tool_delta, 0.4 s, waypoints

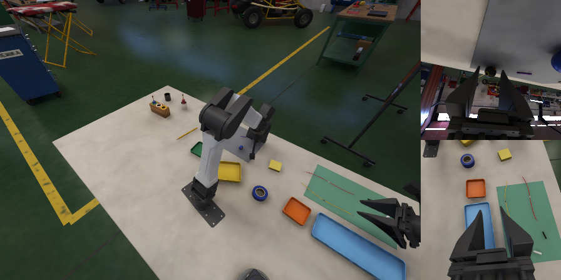R 458 502 207, -50 71 50, 62 -11 78, 38. L 240 629 614, 31 75 59, -88 0 47, 44. Camera 647, 0 72 70, 100 0 0

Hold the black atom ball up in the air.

R500500500 L496500501500498500473
